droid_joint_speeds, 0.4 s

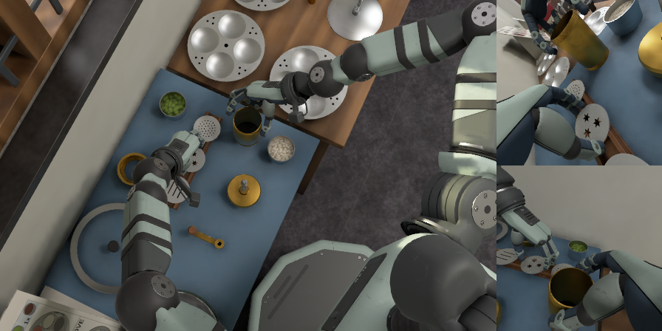R joints 119 65 33 120 7 8 -37, 475 -184 84, -2 61 -79, 100 3 0, 70, tips 13 -2 105, 20 80 105, 5 81 105, -9 34 56. L joints 104 1 37 74 1 -21 -73, 533 -61 24, -1 0 -100, -20 98 0, 52, tips 13 -7 105, 20 -72 106, 5 -72 105, -9 -34 56. Torso joints 705. Base. Camera 252 125 1272, 13 -19 -97, -80 -61 1

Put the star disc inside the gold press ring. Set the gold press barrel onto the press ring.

[-0.01, 0.00, 0.00, -0.01, -0.01, -0.01, -0.01, 0.48, 0.000, 0.019, 0.000, 0.000, -0.014, 0.000, 0.000, -0.012, 0.001, 0.000, 0.000, 0.000, -0.01, -0.01, 0.00, -0.01, 0.00, -0.01, 0.00, 0.37, 0.000, 0.003, 0.000, 0.000, 0.006, 0.000, 0.000, 0.008, 0.002, 0.000, 0.000, 0.000, 0.000, 0.000, 0.000, 0.000]
